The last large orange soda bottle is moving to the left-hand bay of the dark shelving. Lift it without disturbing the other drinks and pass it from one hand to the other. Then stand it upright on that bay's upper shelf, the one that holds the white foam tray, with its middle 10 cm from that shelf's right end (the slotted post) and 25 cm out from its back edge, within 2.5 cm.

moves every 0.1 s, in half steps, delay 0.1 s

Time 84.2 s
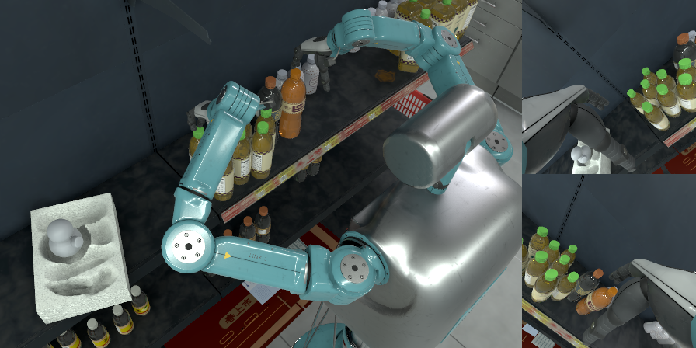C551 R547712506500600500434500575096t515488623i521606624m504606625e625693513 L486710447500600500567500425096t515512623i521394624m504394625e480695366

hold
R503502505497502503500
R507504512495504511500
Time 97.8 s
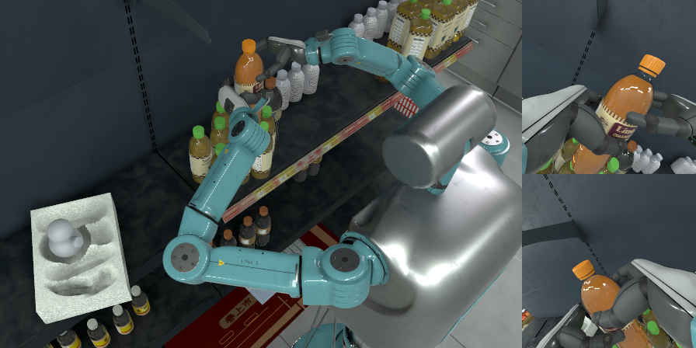C551 R508691486424534444441500580058t514512625i520584626m503585626e617716512 L506704484544534583588500453057t515488624i521418625m504416625e479720373

Rt501499500i500502500m500502500
Rt502499500i500503500m500502500
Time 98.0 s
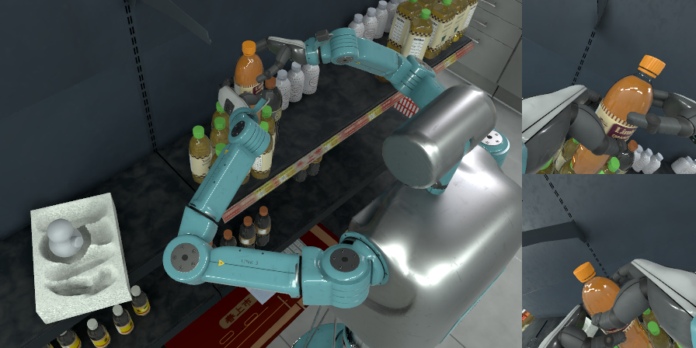C551 R508691485424534444440500580061t514511625i520585626m503587626e617716512 L506705484544534583588499453057t513488624i520417625m504415625e479720373

Rt501499500i500503500m500503500 Lt505474496
Rt501494500i500506500m500505500
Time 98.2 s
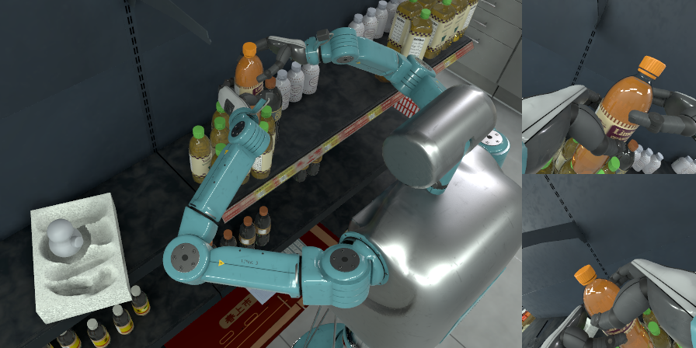C551 R508691485424534444440500580063t515510625i520587626m503588626e617716512 L506705484545534583588499453057t512488624i520417625m504415625e479720373

Rt501486500i501511500m501510500
Rt500482499i501515499m501514499 Lt507473496
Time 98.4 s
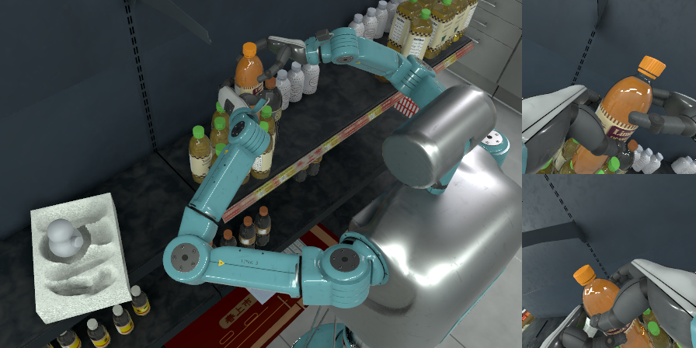C551 R508691486424534444440500580074t515504625i520593626m503593626e617716512 L506705484545534583588500453057t512489624i520417625m504415625e479720373

Rt500483498i501512498m501513499
Rt500491498i501507498
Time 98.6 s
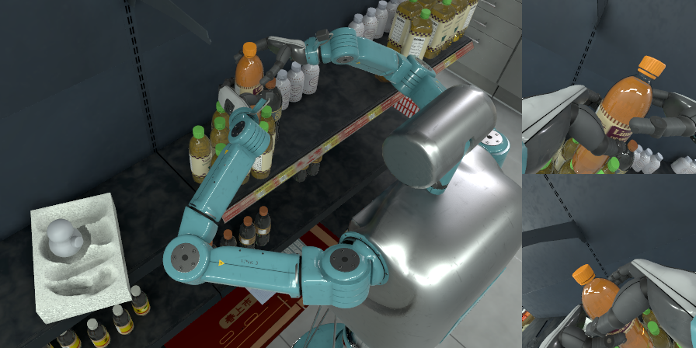C551 R508691486424534444440500580096t515491624i521603625m504603625e617716512 L506705484545534583588500453057t513489624i520417625m504416625e479720373

Ri500503499
Rt500499500
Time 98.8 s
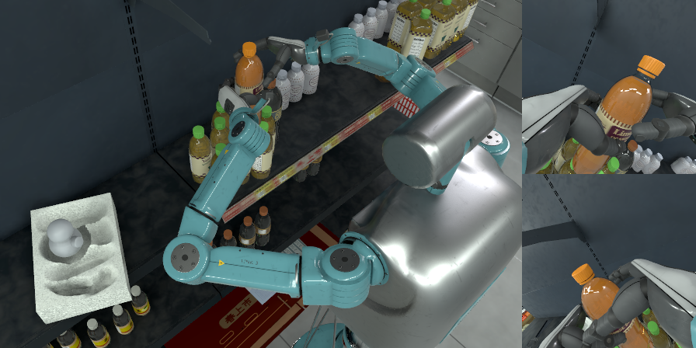C551 R508691486424534444440500580096t515488623i521605624m504606625e617716512 L506705484545534583588500453057t513489624i520417625m504416625e479720373

hold
Lt507473496
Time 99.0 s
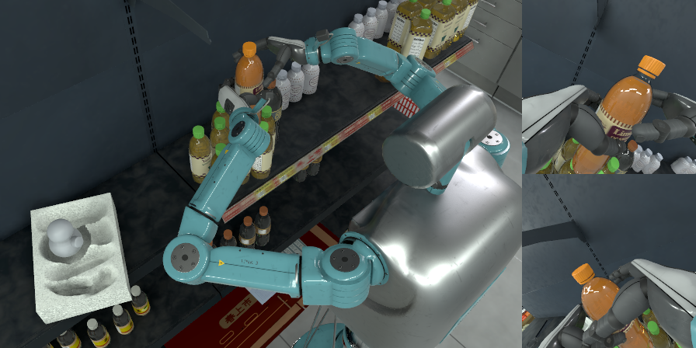C551 R508691486424534444440500580096t515487623i521606624m504606625e617716512 L506705484545534583588500453057t513489624i520417625m504416625e479720373

hold
hold
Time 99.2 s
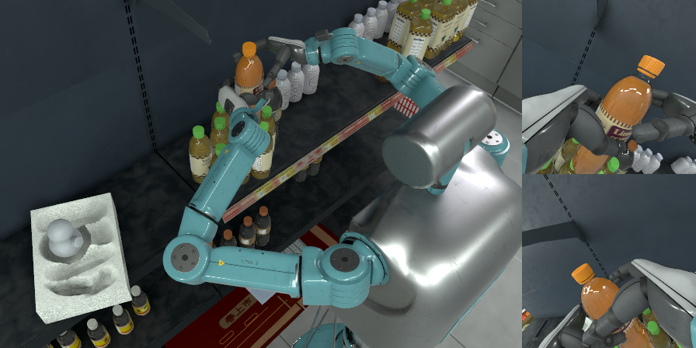C551 R508691486424534444440500580096t515487623i521606624m504606625e617716512 L506705484545534583588500453057t513489624i520417625m504416625e479720373

hold
R502500500
R511496507
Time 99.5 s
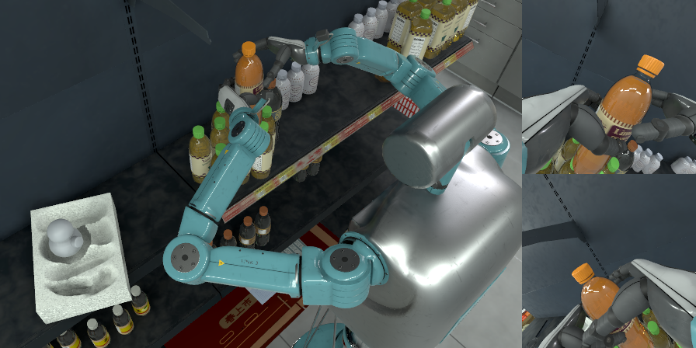C551 R508691486424534444440500580096t515488623i521606624m504606625e617716512 L506705484545534583588500453057t514489624i520417625m504416625e479720373

R525488516 L499496496
R544480531 L492494490t507473496e497490485
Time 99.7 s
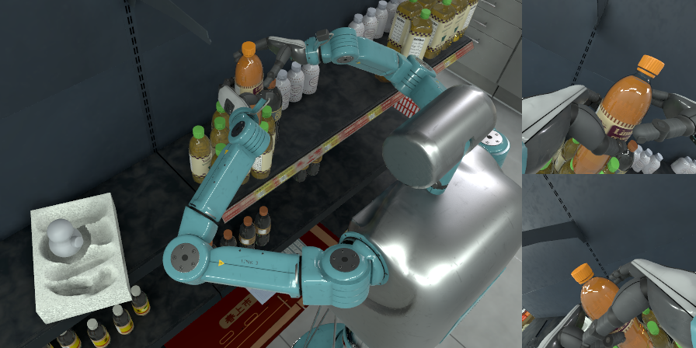C551 R509691487424534444441500580096t515488623i521606624m504606625e619716513 L506705484545534583588500453057t514489624i520417625m504416625e479720373

R560474541 L479494483500498500500
R565470546 L462492470500496500500
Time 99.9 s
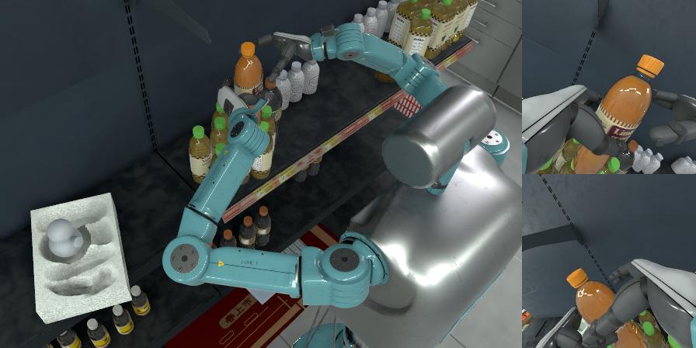C551 R514688491424534444441500580096t515488623i521606624m504606625e625715515 L505705483544534583588500453057t514489624i520417625m504416625e479719370

R563470546 L446492458500494500500
R555474538 L429490446500492500500
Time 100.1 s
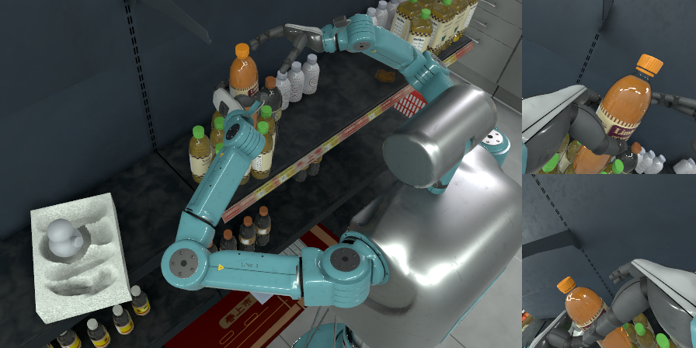C551 R521685496424534444441500581096t515488623i521606624m504606625e630714516 L500704480543534584589500454057t515489624i520417625m504416625e478719365

R544478529 L416490437500492500500
R532484522 L411492433500492500500e506482415
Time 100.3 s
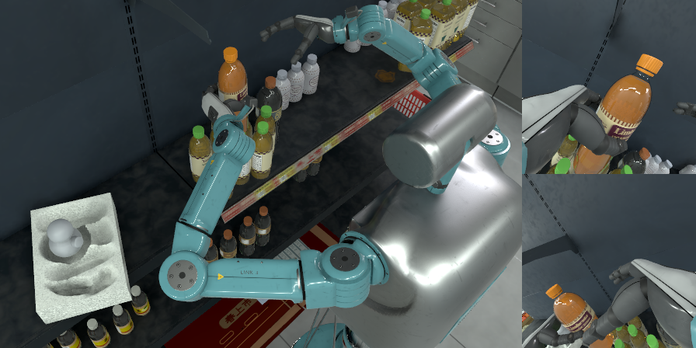C551 R527683500424534444441500580096t515488623i521606624m504606625e635713517 L492704474540534585590500457057t515489624i520417625m504416625e479718356

R523488516 L411492433500492500500
R513496507 L413504434500490500500
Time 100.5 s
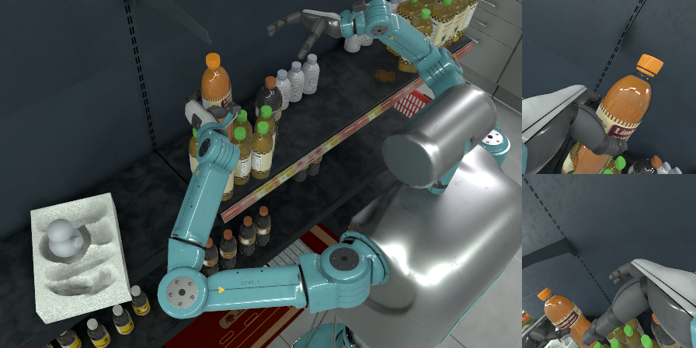C551 R529681502424534444440500580096t515488623i521606624m504606625e637713517 L483703468538534586591499460057t515489624i520417625m504416625e480716348

L416522437500488502500
L425546443500488500500
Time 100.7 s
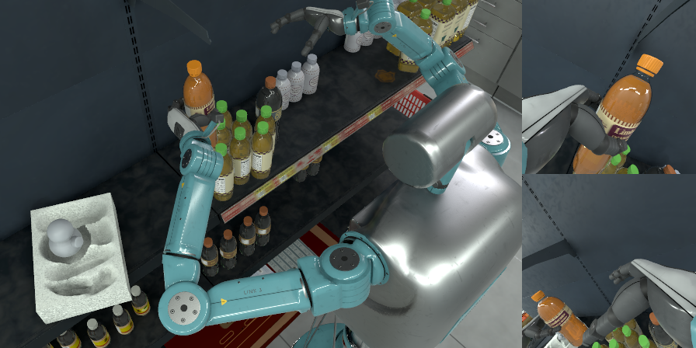C551 R531681502424534444441500580096t515488623i521606624m504606625e637713517 L473705461535534587593500463057t515489624i520417625m504416625e481716340

L434562449500488500500
R502498500 L450580459500488500500
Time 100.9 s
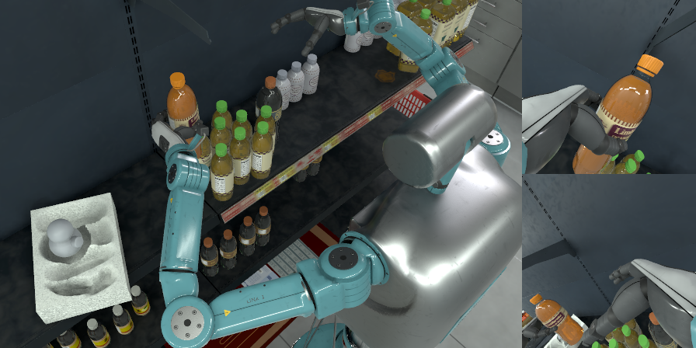C551 R530681502425534444440500580096t515488623i521606624m504606625e637713517 L465710455531534589594500467057t515489624i520417625m504416625e483717334

L462590468500488500500
L478600480500490500500
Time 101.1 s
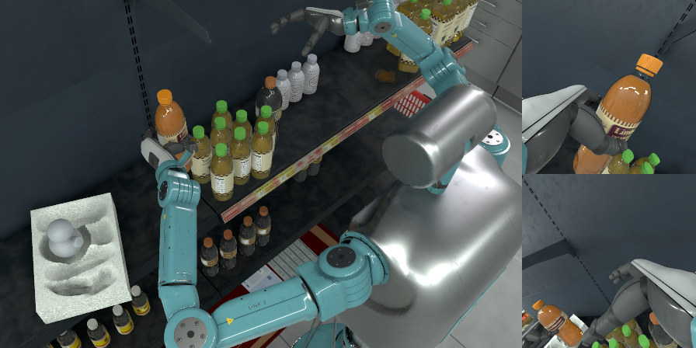C551 R530681502425534444440500580096t515488623i521606624m504606625e637713517 L460720451527534590596500471057t515489624i520417625m504416625e485718330

L487604487500490500500
L494606490500492500500
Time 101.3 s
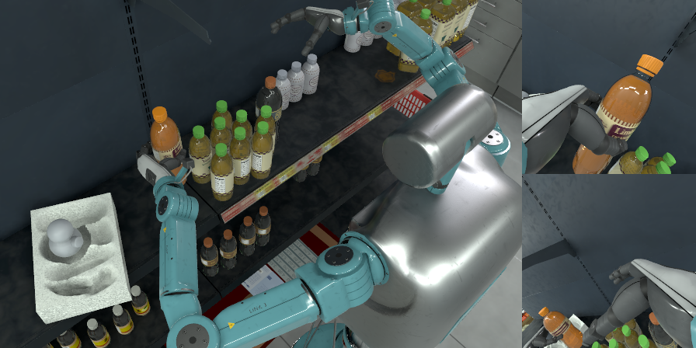C551 R530681502425534444440500580096t515488623i521606624m504606625e637712517 L457731449524534591597500475057t515489624i520417625m504416625e486721329

L496602493500492500500
L498590493500492500500e507540504
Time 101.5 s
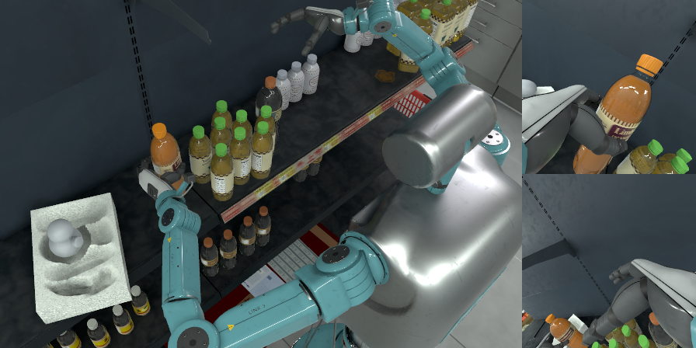C551 R530681502425534444440500580096t515488623i521606624m504606625e637712517 L456742449521534592597500478057t515489624i520417625m504416625e487726329

L499574496500494500500e507536504
L499552496500494502500e507532504
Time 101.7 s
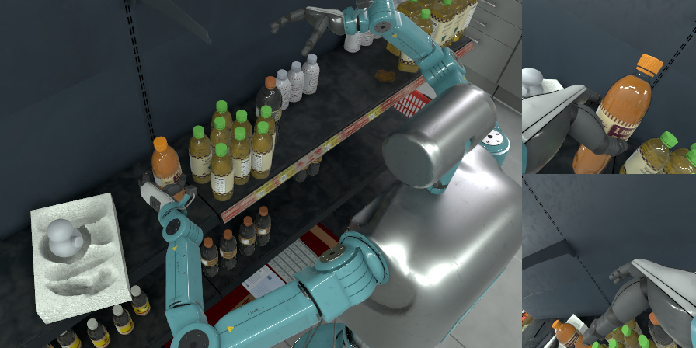C551 R530681502425534444440500580096t515488623i521606624m504606625e637712517 L456752448519534592598500480057t515489624i520417625m504416625e488730329

L501534496e505522503
L500514498500498500500e502508500
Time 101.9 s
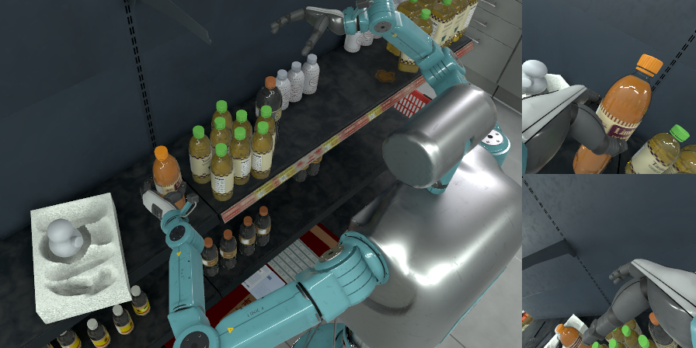C551 R530681502425534444440500580096t515488623i521606624m504606625e637713517 L456757448517534592598500482057t515489624i520417625m504416625e489733329

L500502498
hold
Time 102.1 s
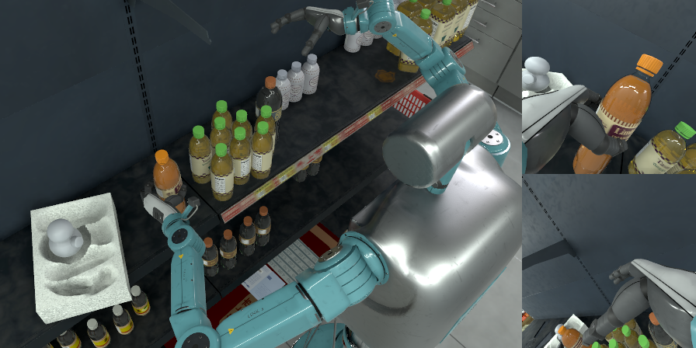C551 R530681502425534444440500580096t515488623i521606624m504606625e637713517 L456759448517534592598500482057t515489624i520417625m504416625e489734330

hold
L502504499500500502500
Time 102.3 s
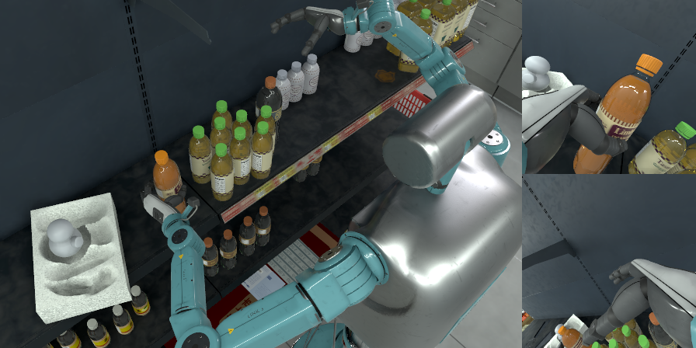C551 R530681502425534444440500580096t515488623i521606624m504606625e637713517 L456759448517534592598500482057t515489624i520417625m504416625e489733330

L502512500499500504500
L502520500497500503500
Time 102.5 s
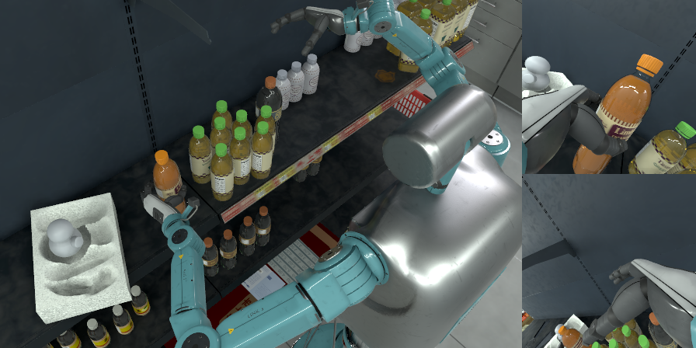C551 R530681502424534444440500580096t515488623i521606624m504606625e637713517 L456760448516535592598501482057t515489624i520417625m504416625e489735330

L502520500497500503500
L502518500
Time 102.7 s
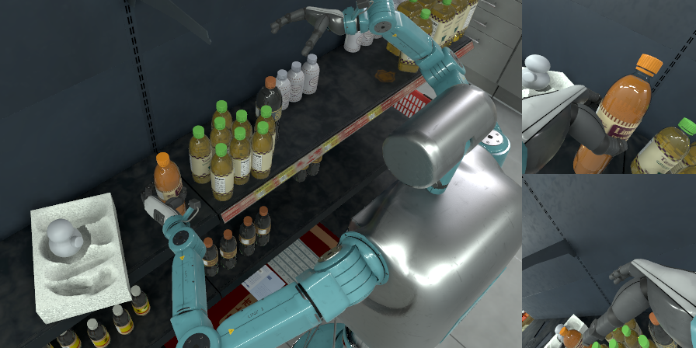C551 R530681502425534444440500580096t515488623i521606624m504606625e637713517 L456763448516536592598502482057t515489624i520417625m504416625e489736330

L500512500500500502500
L500508500500500502500
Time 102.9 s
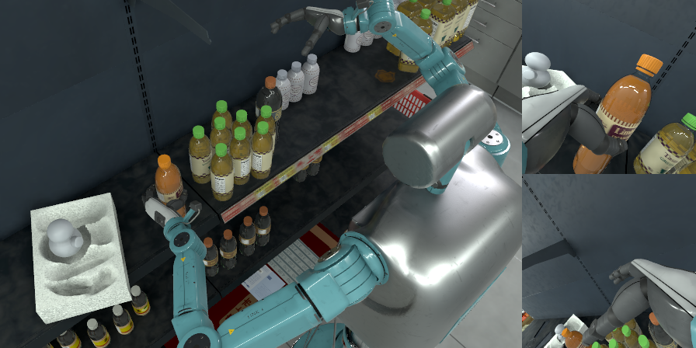C551 R530681502425534444440500580096t515488623i521606624m504606625e637713517 L456765448516536592598502482057t515489624i520417625m504416625e490737331

L502504499
L502500499500500502500
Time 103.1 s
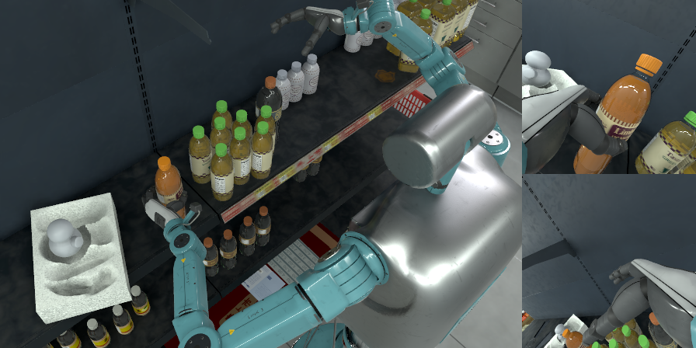C551 R530681502425534444440500580096t515488623i521606624m504606625e637713517 L456766448516537592598503482057t515489624i520417625m504416625e490738331

Lt504473495m500508498
hold
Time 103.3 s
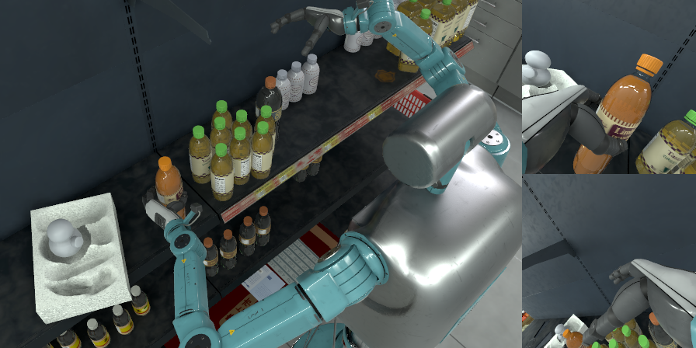C551 R530681502425534444440500580096t515488623i521606624m504606625e637713517 L456766448515537592598503482057t516489624i520417625m504416625e490738331

hold
L500500500t502486499i500509500m501504500
Lt500501500i500501500m501500500
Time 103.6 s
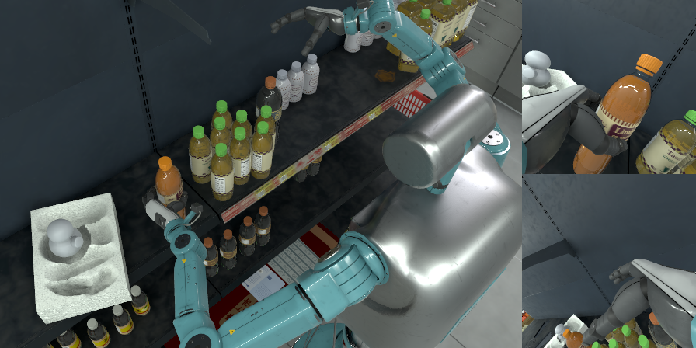C551 R530681502425534444440500580096t515488623i521606624m504606625e637713517 L456766448515537592598503482057t515489624i520417625m503416625e490738331

L502500499t500501500i500499500m500499500
Lt500501500i500499500m500499500
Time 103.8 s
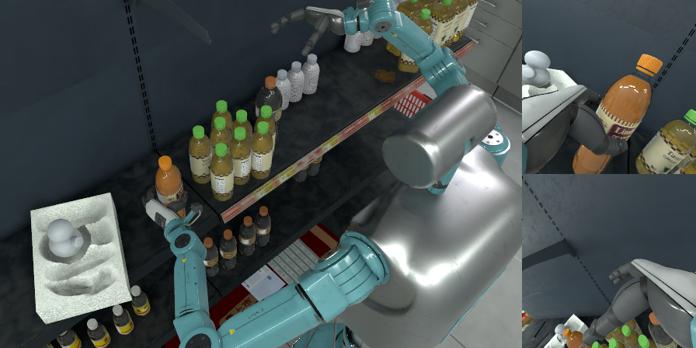C551 R531681502424534444440500580096t515488623i521606624m504606625e637713517 L456766448515537592598504482061t515491624i520415626m504415625e490739331

Lt500501500i500499500m500499500
Lt500501500i500499500m500498500
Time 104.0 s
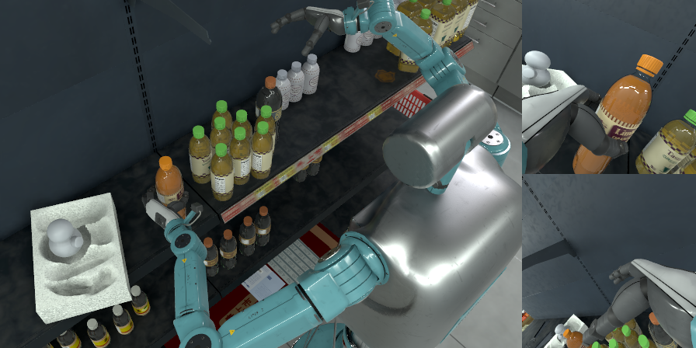C551 R531681502424534444440500580096t515488623i521606624m504606625e637713517 L456766448515537592598503482064t515493624i520413626m503413625e490739331

Lt500508500i500493500m500492500
Lt500514499i501486499m501485499
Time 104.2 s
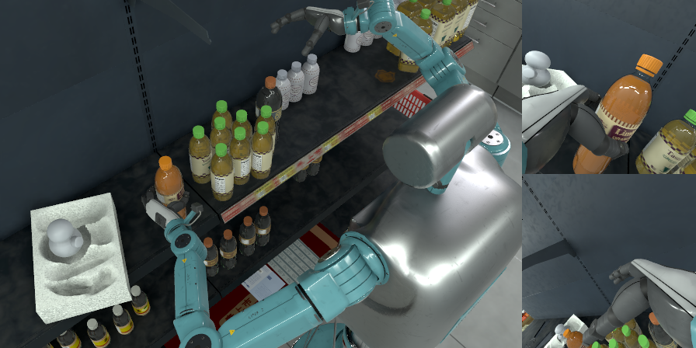C551 R531681502424534444440500580096t515488623i521606624m504606625e637713517 L456766448515537592598503482070t515495624i520410626m503410625e490738331

Lt500516499i501483498m501482499
Lt500513498i501490499
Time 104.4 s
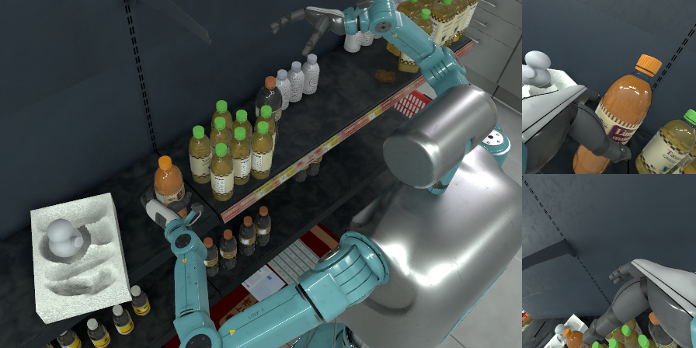C551 R531681502424534444440500580096t515488623i521606624m504606625e637713517 L456766448515537592598503482092t515506624i521399625m504398625e490738331

Li500496500m500495500
Lt500502500i500499500
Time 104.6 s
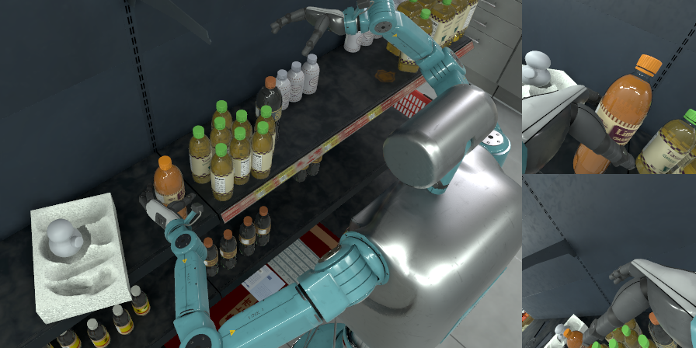C551 R531681502424534444440500580096t515488623i521606624m504606625e637713517 L456766448515537592598503482096t515512623i521394624m504393625e490738331

hold
hold
hold
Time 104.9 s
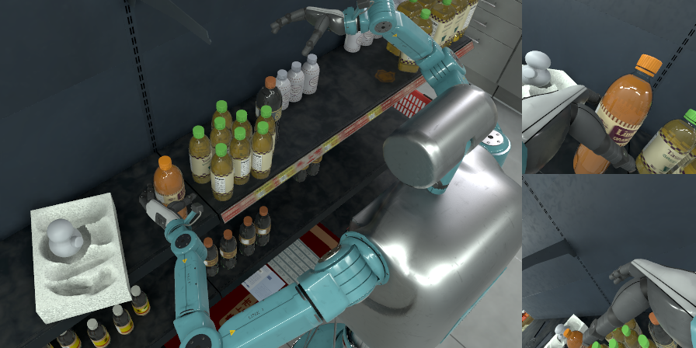C551 R531681502424534444440500580096t515488623i521606624m504606625e637713517 L456766448515537592598503482096t515512623i521394624m504393625e490738331

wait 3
L498498493
L496492483
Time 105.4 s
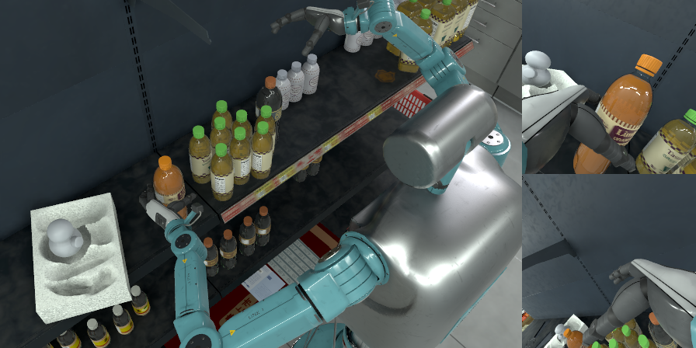C551 R531681502424534444440500580096t515488623i521606624m504606625e637713517 L456766448515537592598503482096t515512623i521394624m504393625e490738330

L495486468
L493480453
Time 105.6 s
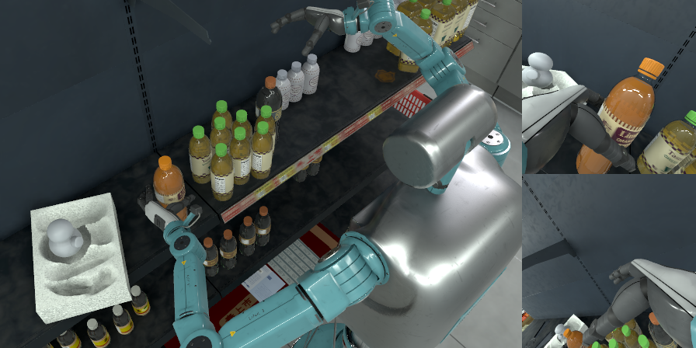C551 R531681502425534444440500580096t515488623i521606624m504606625e637713517 L455765445515537592598503482096t515512623i521394624m504393625e490736328

L489478442e516466452
L490474438e520464449
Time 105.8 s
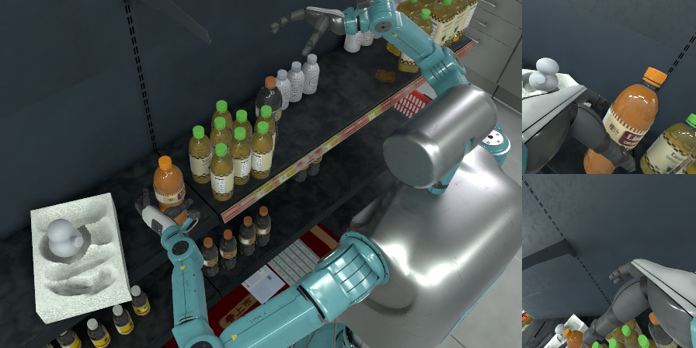C551 R531681502425534444440500580096t515488623i521606624m504606625e637713517 L454762439515537592598503482096t515512623i521394624m504393625e492732323

L491476436e519456453
L492478449e515454463
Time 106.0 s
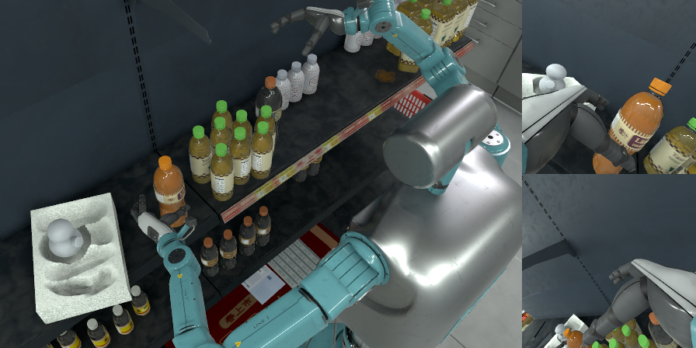C551 R531681502425534444440500580096t515488623i521606624m504606625e637713517 L453760432515537592598504483096t515512623i521394624m504393625e494727318

L495484462e512468474
L495486468e516482475
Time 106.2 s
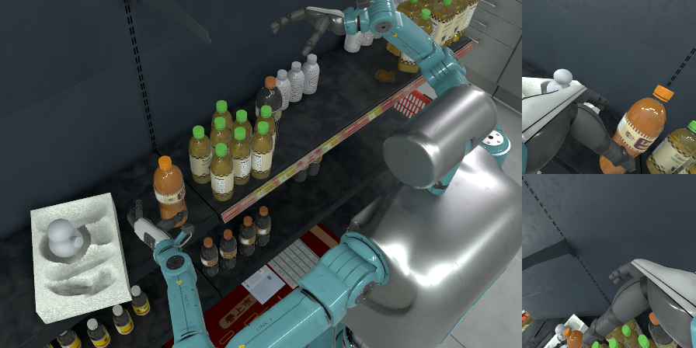C551 R531681502424534444440500580096t515488623i521606624m504606625e637713517 L452758427515537592598504482096t515512623i521394624m504393625e495724315

L495488468e518492478
L494486466e521492474
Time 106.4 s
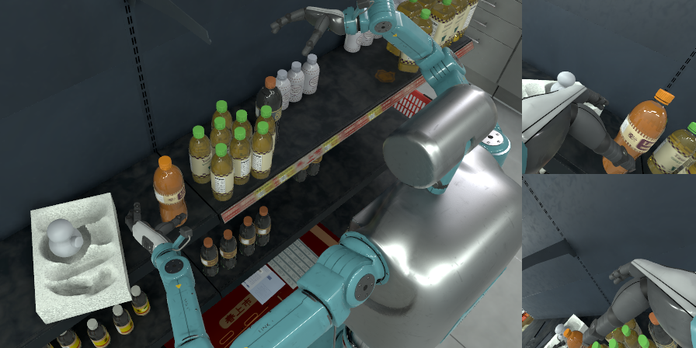C551 R531681502424534444440500580096t515488623i521606624m504606625e637712517 L452756424515537592598503482096t515512623i521394624m504393625e497723312

L493484459e523492473
L492482455e525488471
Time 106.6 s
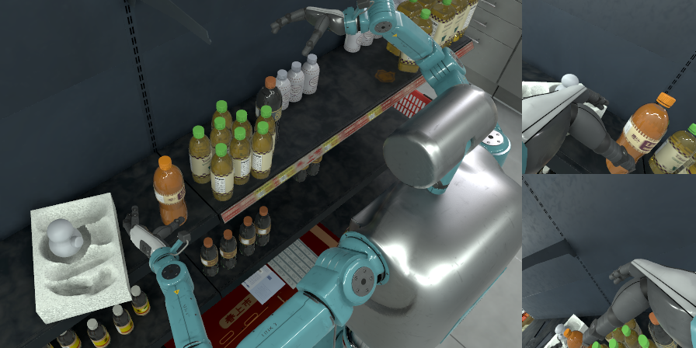C551 R531681502425534444440500580096t515488623i521606624m504606625e637713517 L451755420515537592598503482096t515512623i521394624m504393625e499722310

L493484461e522488477
L494486474e514488485
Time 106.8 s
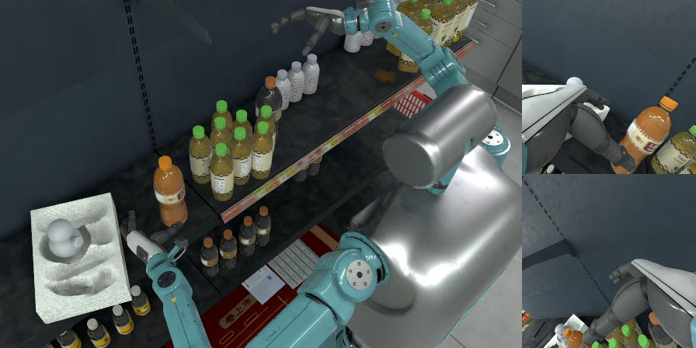C551 R531681502424534444440500580096t515488623i521606624m504606625e637713517 L450753416515537592598503482096t515512623i521394624m504393625e502720307

L497492487e508496492
L499498496
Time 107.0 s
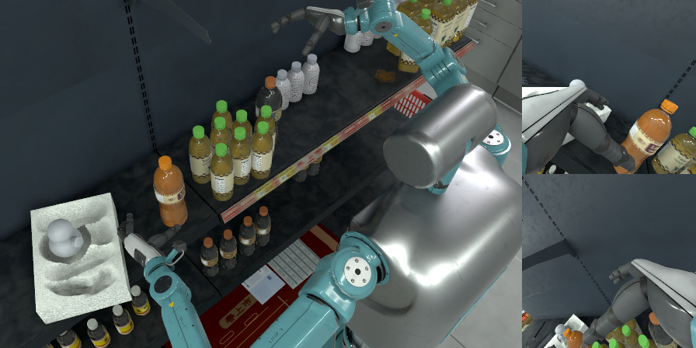C551 R531681502424534444440500580096t515488623i521606624m504606625e637713517 L450752414515537592598503483096t515512623i521394624m504393625e503720306

hold
hold
